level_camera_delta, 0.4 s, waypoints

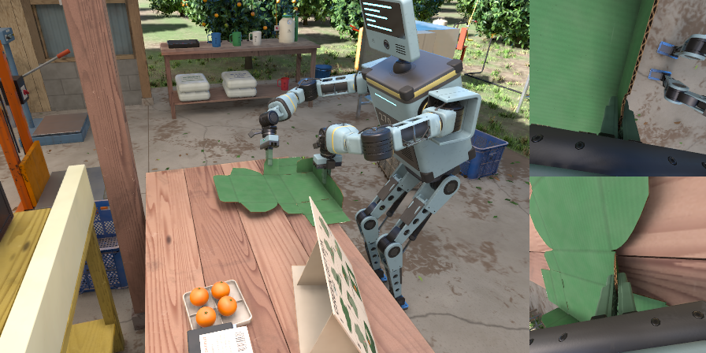R 25 779 1533, 1 81 -59, -38 55 74, 4. L 267 797 1408, 1 100 0, 97 -1 26, 3. Base. Camera 835, 0 48 87, 100 0 0

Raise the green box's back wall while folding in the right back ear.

R535492502515495531501 L498500499499499500497 B500500500
